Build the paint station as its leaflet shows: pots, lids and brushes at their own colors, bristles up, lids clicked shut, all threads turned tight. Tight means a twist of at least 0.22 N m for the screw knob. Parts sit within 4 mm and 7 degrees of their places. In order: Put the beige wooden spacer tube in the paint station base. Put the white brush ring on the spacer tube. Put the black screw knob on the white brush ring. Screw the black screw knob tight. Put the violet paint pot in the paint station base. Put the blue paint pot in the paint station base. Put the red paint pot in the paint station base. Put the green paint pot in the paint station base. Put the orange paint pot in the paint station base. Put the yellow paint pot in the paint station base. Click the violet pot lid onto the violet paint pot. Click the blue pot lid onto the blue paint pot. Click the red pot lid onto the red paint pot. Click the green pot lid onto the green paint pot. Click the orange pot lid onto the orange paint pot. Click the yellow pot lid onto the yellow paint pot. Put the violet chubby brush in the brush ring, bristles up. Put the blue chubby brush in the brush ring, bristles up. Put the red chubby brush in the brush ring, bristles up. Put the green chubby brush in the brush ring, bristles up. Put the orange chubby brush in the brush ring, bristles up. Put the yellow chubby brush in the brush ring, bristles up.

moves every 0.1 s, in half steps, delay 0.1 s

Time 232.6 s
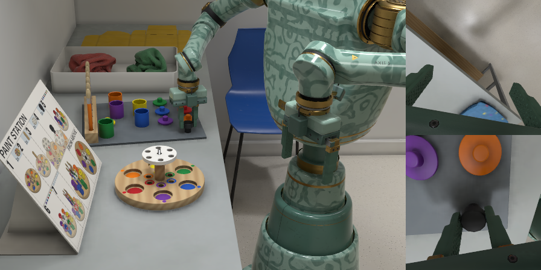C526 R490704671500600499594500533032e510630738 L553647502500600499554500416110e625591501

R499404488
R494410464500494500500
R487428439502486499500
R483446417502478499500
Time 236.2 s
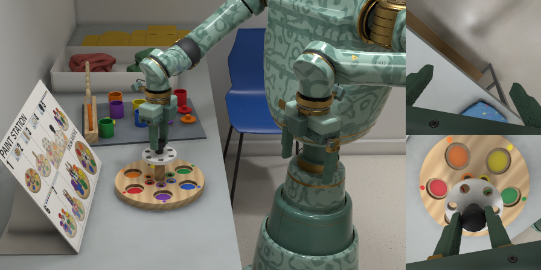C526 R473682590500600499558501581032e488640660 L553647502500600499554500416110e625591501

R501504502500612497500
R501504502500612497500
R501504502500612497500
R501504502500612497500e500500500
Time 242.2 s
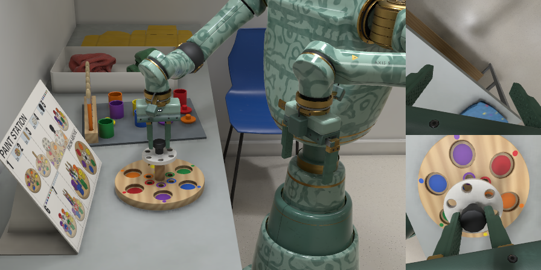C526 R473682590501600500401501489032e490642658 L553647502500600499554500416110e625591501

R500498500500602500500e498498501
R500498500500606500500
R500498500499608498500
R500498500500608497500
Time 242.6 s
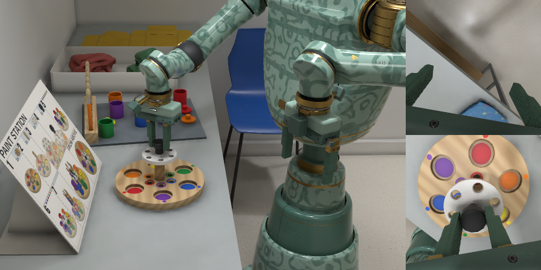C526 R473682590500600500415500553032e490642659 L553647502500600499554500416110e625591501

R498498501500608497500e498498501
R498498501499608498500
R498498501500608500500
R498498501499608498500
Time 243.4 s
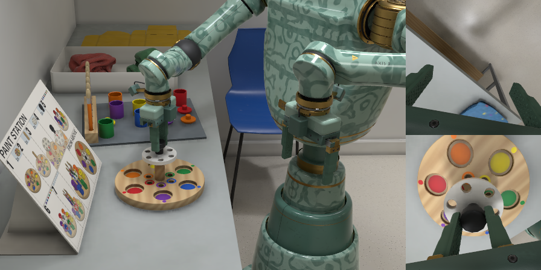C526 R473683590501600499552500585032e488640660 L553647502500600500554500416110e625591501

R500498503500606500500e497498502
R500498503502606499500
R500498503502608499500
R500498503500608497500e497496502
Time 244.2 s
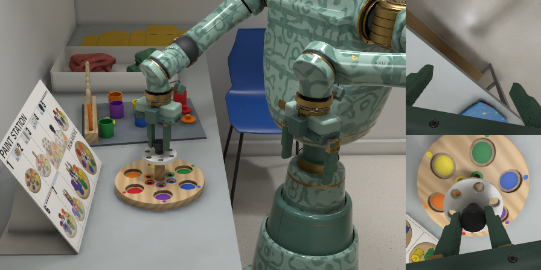C526 R473683590499600499586500450032e486638660 L553647502500600500554500416110e625591501

R502498503500608497500
R502496503499608498500
R502496503499608498500
R502496503499606498500e497498502
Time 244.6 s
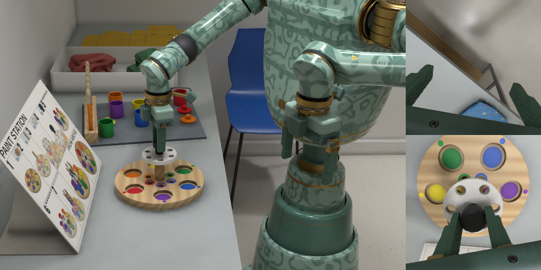C526 R473683590499600501526501403032e485637660 L553647502500600499554500416110e625591501

R502496503499606498500
R501496502499600498500
R501496502499566498500
hold
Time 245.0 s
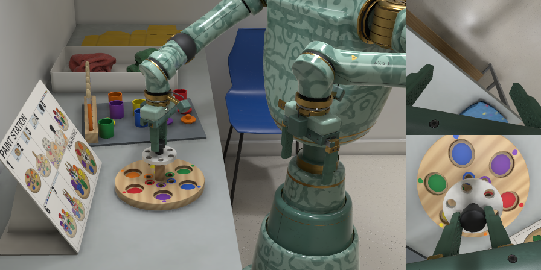C526 R473683590500600501453501412032e484636660 L553647502500600499554500416110e625591501

hold
hold
hold
R501496502498500501511
hold
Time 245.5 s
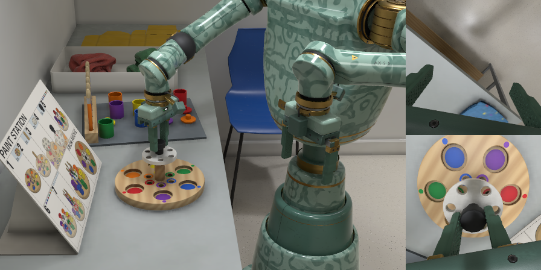C526 R473683590500600501443501418032e484636661 L553647502500600499554500416110e625591501

hold
hold
R500500500500492500500
R501500502500456500500
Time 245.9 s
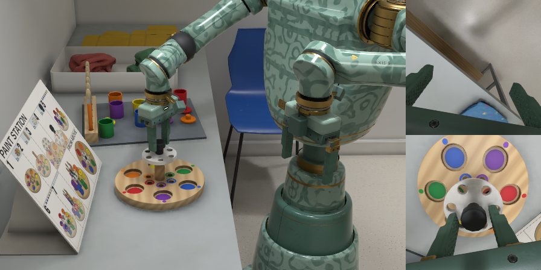C526 R473682590500600500443500418043e484636661 L553647502500600499554500416110e625591501

R501500502500418500500e506508498
R500500500500398500500
R502500499501394502500
R501500502500392503500
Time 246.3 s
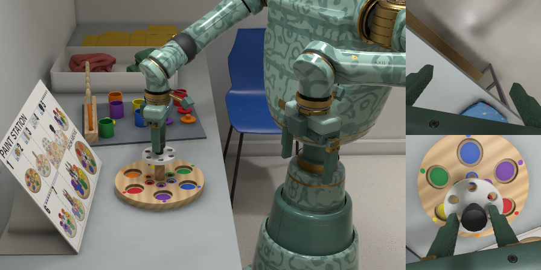C526 R473682590500600500488500401043e485637661 L553647502500600499554500416110e625591501

R501498502498392501500e507508499
R500498500500394500500
R502500499501394502500
R500500500500394503500
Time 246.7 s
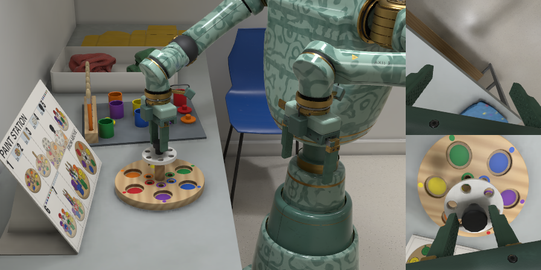C526 R473682590500600499562499421043e486638661 L553647502500600499554500416110e625591501

R501498502498392501500e504508499
R501498502500394500500
R501500502501394502500
R500500500500394503500
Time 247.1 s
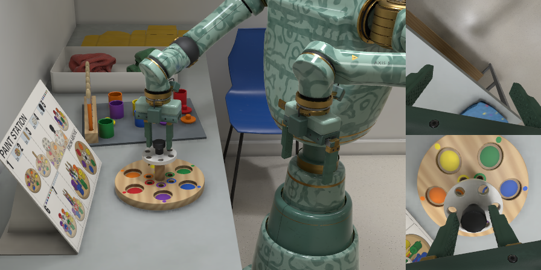C526 R473682590501600499599499487043e487639661 L553647502500600499554500416110e625591501

R500500500500394503500e506508498
R500498500501394502500
R500498500501392502500
R500500500498392501500
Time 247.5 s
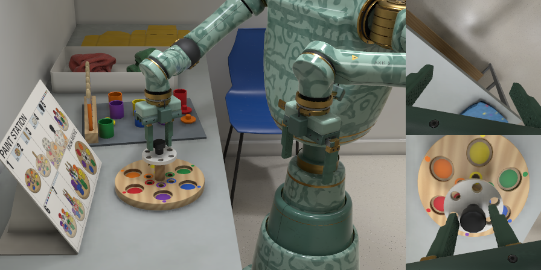C526 R473682590500600499580500560043e488640660 L553647502500600499554500416110e625591501

R501500502498392501500e507508499
R501498502500394500500
R501498502501394502500
R500500500500394503500
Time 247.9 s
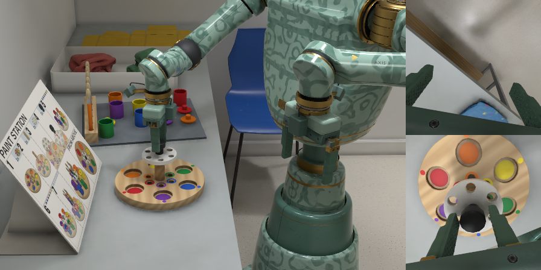C526 R473682590501600499515500599043e488641660 L553647502500600499554500416110e625591501

R500500500498392501500e506508498
R501500502500392500500
R501500502500394500500
R500498500500394503500
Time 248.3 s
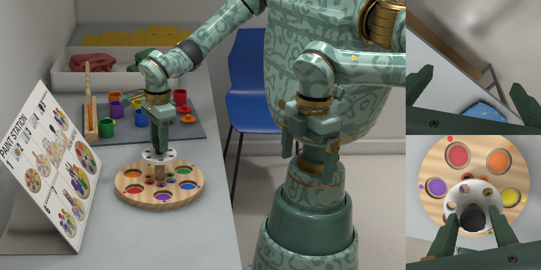C526 R473683590501600500441501581043e489641659 L553647502500600499554500416110e625591501

R500498500498394501500
R501500502498394501500e509506498
R500500503500400500500
R501500502500436500500
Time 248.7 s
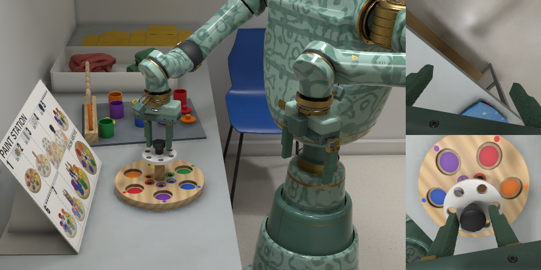C526 R473682590501600500401501517043e490642659 L553647502500600499554500416110e625591501

hold
R500498500498496501500
R500498500500500500484
hold
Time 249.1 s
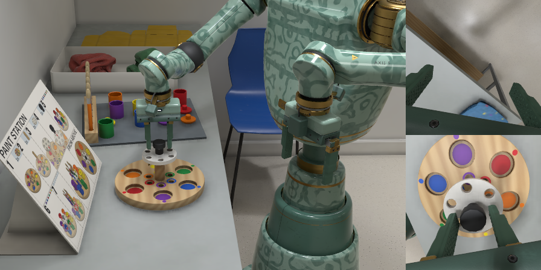C526 R473682590501600500401501488043e490642659 L553647502500600499554500416110e625591501

hold
hold
R500500500500508500500
R500500500500544500500
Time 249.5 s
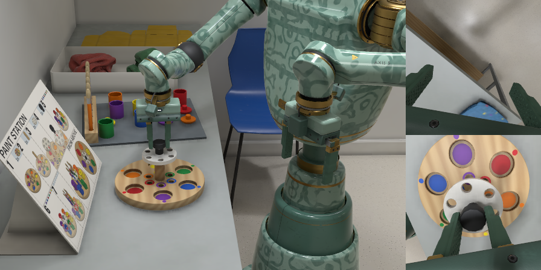C526 R473682590501600500401501489032e490642658 L553647502500600499554500416110e625591501

R500500500500582500500e498502501
R500500500500602500500
R500498500500606500500
R500498500499608498500e498496501
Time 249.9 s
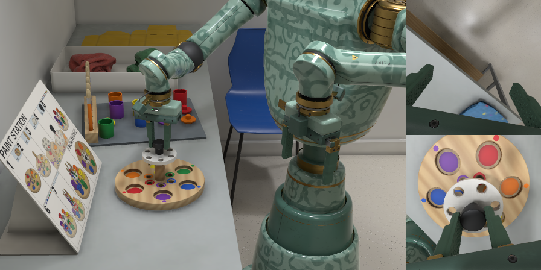C526 R473682590501600500407501537032e490642659 L553647502500600499554500416110e625591501

R500498500499608498500
R498498501499608498500
R498498501499608498500
R498498501499606498500e497500502
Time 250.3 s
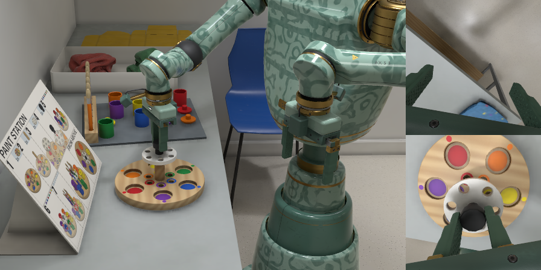C526 R473683590501600500460500592032e489641659 L553647502500600499554500416110e625591501

R498498501499606498500
R498498501500608500500
R497498502500608500500
R497498502500608500500e500498503
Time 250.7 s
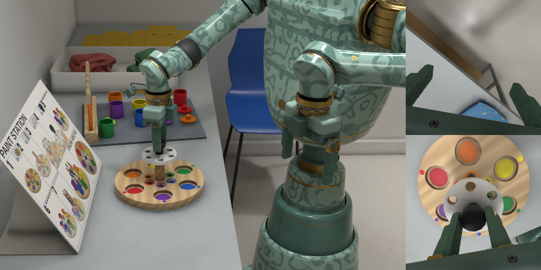C526 R473683590501600499535500594032e488640660 L553647502500600499554500416110e625591501

R498498504500608500500
R498498504502608499500
R498498504502606499500
R499498506502606499500e496498501
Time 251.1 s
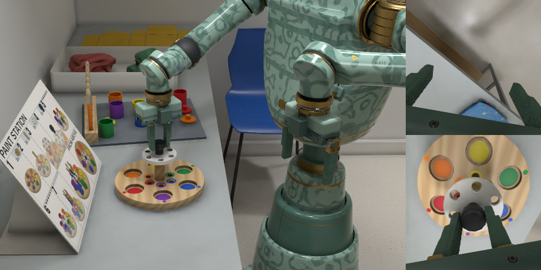C526 R473683590500600499591500542032e488640660 L553647502500600500554500416110e625591501

R499498506500608497500
R501498504500608497500
R501498504500608497500
R501498504500606497500e498496501
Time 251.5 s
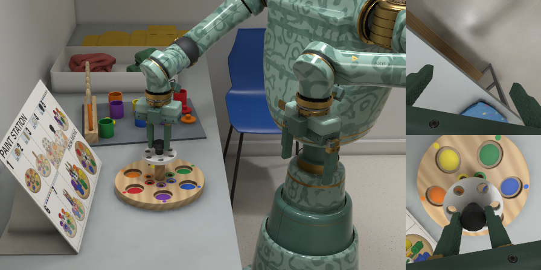C526 R473683590499600499594501466032e486639660 L553647502500600500554500416110e625591501

R501498504500606497500
R502498503498608497500
R502498503498608497500
R502498503498606497500e497496502
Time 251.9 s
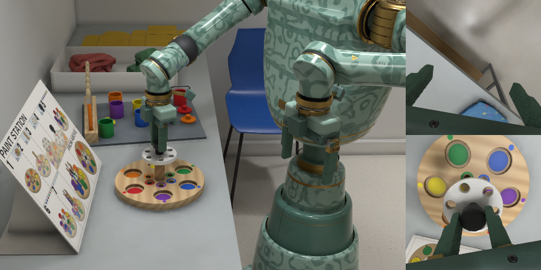C526 R472683590499600500543501410032e486637660 L553647502500600499554500416110e625591501

R502496503499606498500
R504496502499608498500
R504496502499600498500
R503496500499564498500
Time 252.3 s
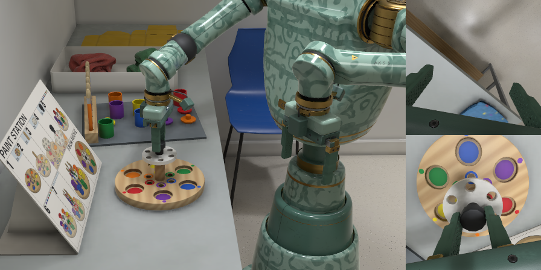C526 R472683590499600501468500405032e485636661 L553647502500600499554500416110e625591501

R503496500
hold
hold
R503496500500500500511
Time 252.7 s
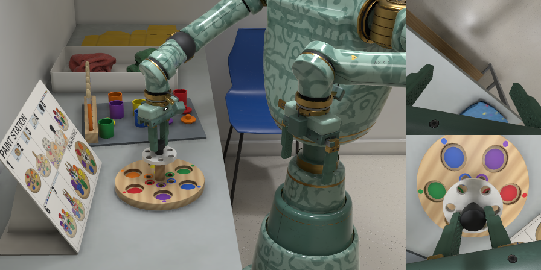C526 R472683590500600500442500418032e484635661 L552647502500600499554500416110e625591501

hold
hold
hold
R498500501500476500500e504510499
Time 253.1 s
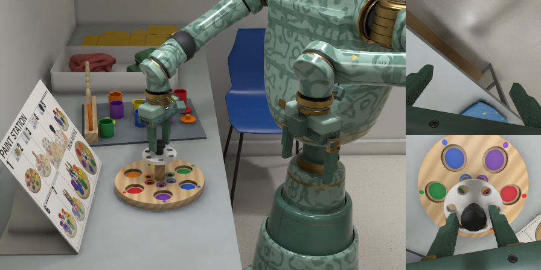C526 R473682590500600500442500418043e484635661 L553647502500600499554500416110e625591501

R500500503500436500500
R501500502500406500500
R500500500498394501500
R500500500498392501500
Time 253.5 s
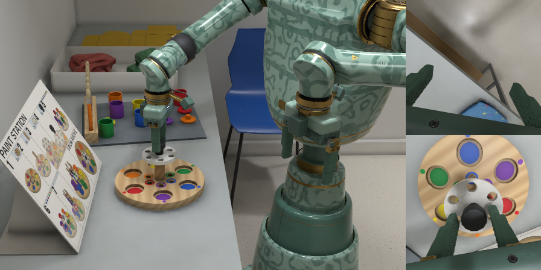C526 R473682590500600500487500401043e485637661 L553647502500600499554500416110e625591501

R501500502501394502500e508508497
R501498502501394502500
R502500499500394500500
R500498500498392501500
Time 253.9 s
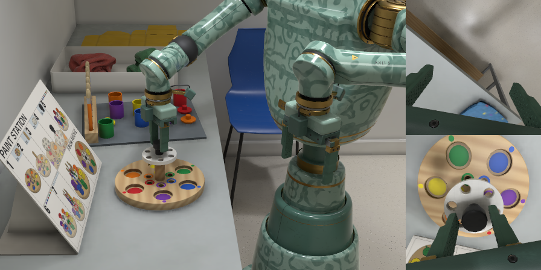C526 R473682590500600500561500420043e486638661 L553647502500600499554500416110e625591501

R500498500500392503500
R500498500500394503500e508508497
R502500499501394502500
R501500502501394502500
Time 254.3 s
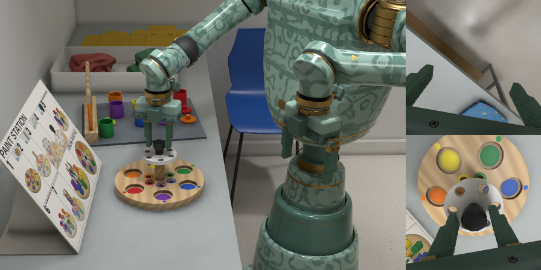C526 R473682590500600499599500486043e487639661 L553647502500600499554500416110e625591501

R500500503500392500500
R500500503500392500500
R500500500500394503500e508508497
R502498499500394503500
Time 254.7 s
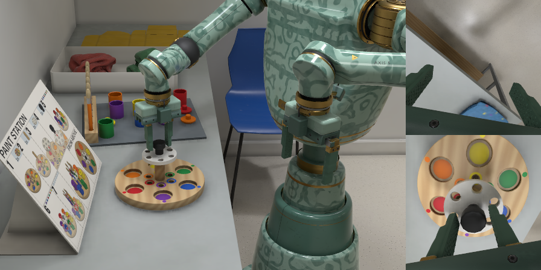C526 R473682590501600499580500560043e487639660 L553647502500600499554500416110e625591501

R501498502498394501500
R501498502500392500500
R501500502501394502500e506506495
R500500500500392503500
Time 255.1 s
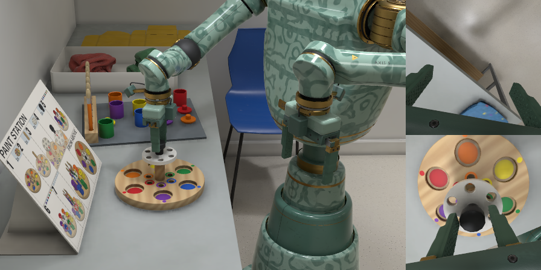C526 R473682590501600500516500599043e488640660 L553647502500600499554500416110e625591501

R500500500498394501500
R500500500498394501500
R501500502500392500500
R501498502501392502500e506506495
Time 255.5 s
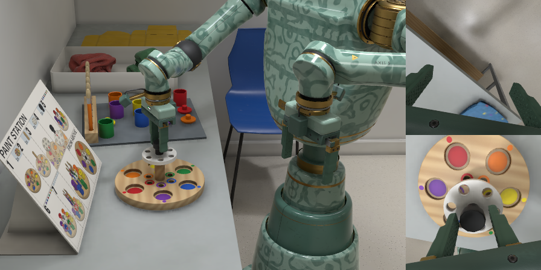C526 R473683590501600500442501582043e489641659 L553647502500600499554500416110e625591501

R500498500500394503500
R500500500498394501500
R500500500500394500500
R501500502500416500500
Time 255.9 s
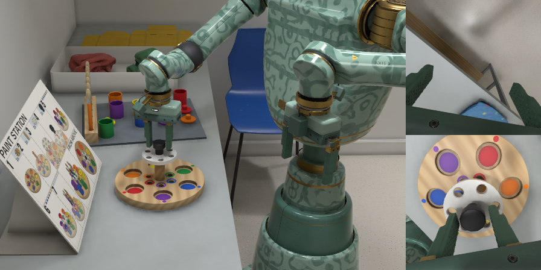C526 R473682590501600500402501518043e490642659 L553647502500600499554500416110e625591501

R501498502500458500500
R501498502500488500500
hold
R500500500500500500484
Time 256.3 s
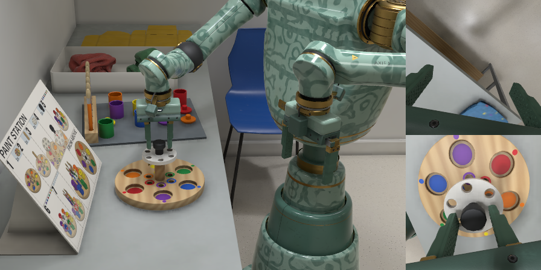C526 R473682590501600501401501489043e490642659 L553647502500600499554500416110e625591501

hold
hold
hold
R500498500500524500500e504504499
R500498500500566500500
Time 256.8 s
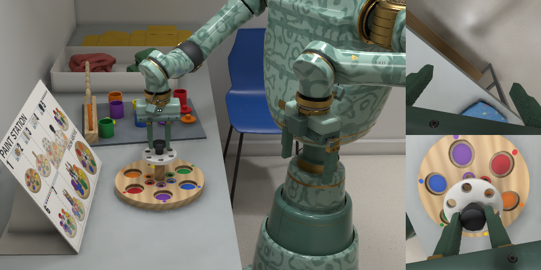C526 R473682590501600501401501489032e490642658 L553647502500600499554500416110e625591501

R500498500500596500500
R500498500500606500500
R500498500500606500500e498498501
R500498500500608500500
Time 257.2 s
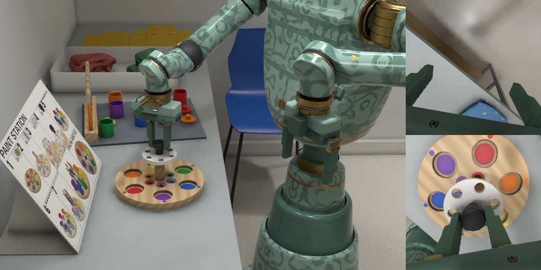C526 R473682590501600500411501546032e489642659 L553647502500600499554500416110e625591501

R498498501499608498500
R498498501499608498500
R498498501499606498500e498498501
R498498501500608500500
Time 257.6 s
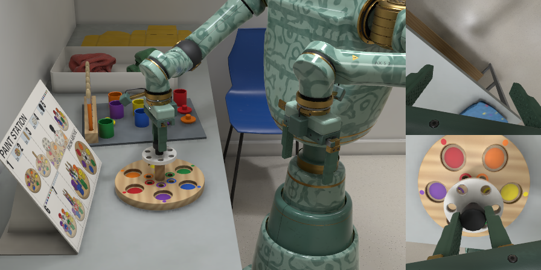C526 R473683590501600500469500595032e488641659 L553647502500600499554500416110e625591501

R498498501500608500500
R497498502500606500500e497498502
R497498502499606498500
R497498502499608498500
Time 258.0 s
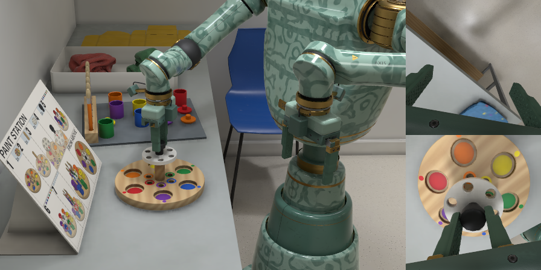C526 R473683590501600499544500590032e488640660 L553647502500600499554500416110e625591501

R498498504502608499500
R498498504502608499500e497496500
R498498504502608499500
R498498504500608497500
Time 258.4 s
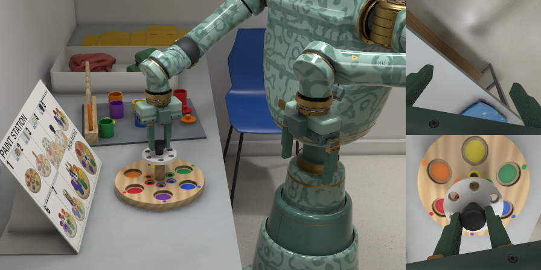C526 R473683590500600499595501532032e487640660 L553647502500600500554500416110e625591501

R499498506500608497500
R501498504500608497500e496496501
R501498504500606497500
R501498504500606497500
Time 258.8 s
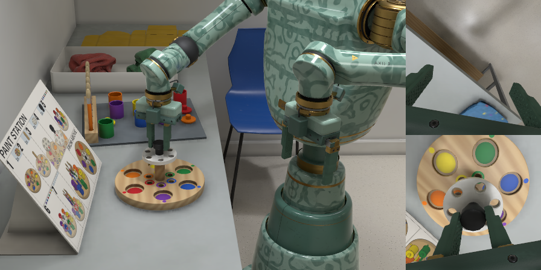C526 R473683590499600499590500456032e487639661 L553647502500600500554500416110e625591501

R501498504500606497500
R502498503499606496500e498496501
R502498503499608496500
R502498503499608498500
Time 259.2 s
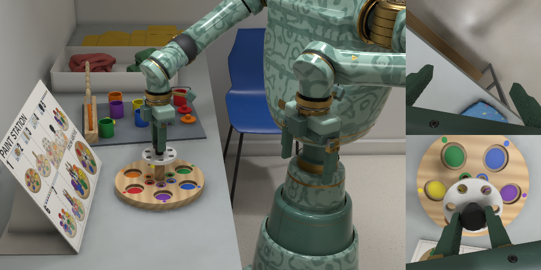C526 R472683590499600500534500406032e486637660 L553647502500600499554500416110e625591501

R502498503499608498500
R504498502499608498500e497498502
R504498502499584498500
R501498502500546500500
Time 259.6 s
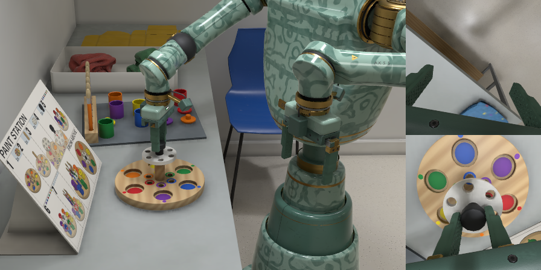C526 R473683590500600500459500409033e485636661 L553647502500600499554500416110e625591501

hold
R500498503
hold
R500498503500502500513
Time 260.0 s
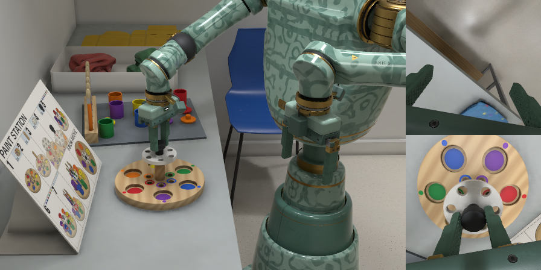C526 R473683590500600500442500418032e485636661 L553647502500600499554500416110e625591501

hold
hold
hold
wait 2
R500470503
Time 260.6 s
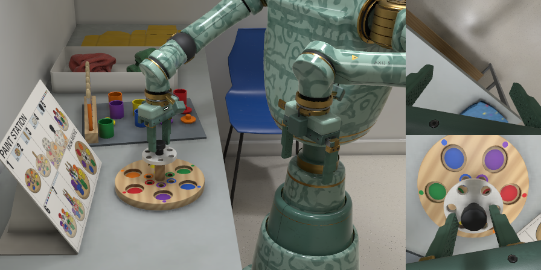C526 R473682590500600500442500419045e484636661 L553647502500600499554500416110e625591501

R497442510500498500503
R485436540
R473450572500496500505
R463472595500496500500
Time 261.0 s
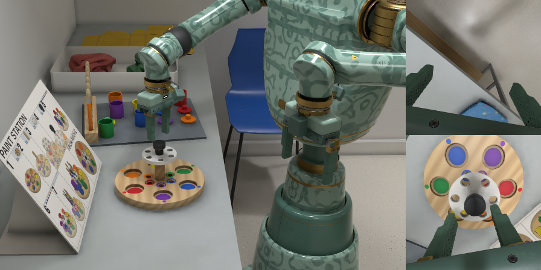C526 R472674593500600500442500418048e480631664 L553647502500600500554500416110e625591501

R459492603502494499504
R460506608502492499500
R460512605502494499504e507504593
R460514605502494499500e515506590
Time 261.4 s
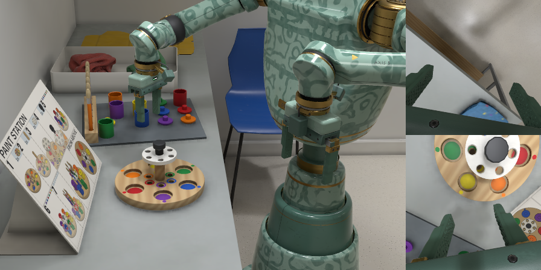C526 R463671614500600500446500416057e477628684 L553647502500600500554500416110e625591501

R459516606503494500504
R459514606501494502500
R459514606500494500500
R460514605500494500500
